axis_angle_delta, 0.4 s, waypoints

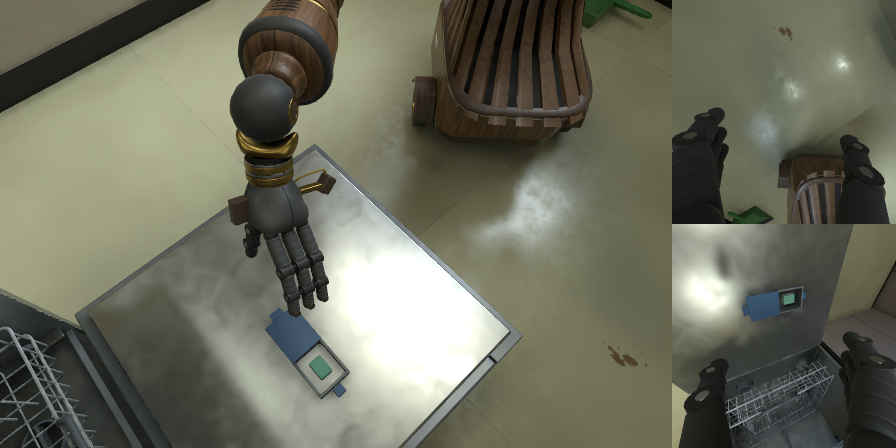R 679 -478 231, 52 1 -85, 62 68 39, 126, tips 0 -75 145, 23 74 147, 0 74 147, -23 74 147. L 459 237 214, 0 0 -100, 0 -100 0, 126, tips 0 76 145, 23 -74 147, 0 -74 147, -23 -74 147. Camera 902 -369 816, -46 -5 -89, -6 100 -2

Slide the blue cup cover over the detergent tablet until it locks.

right position: 3.3 -0.8 0.2; rotation: 0.17 -0.61 -0.78 6.1
left position: 0.0 0.0 0.0
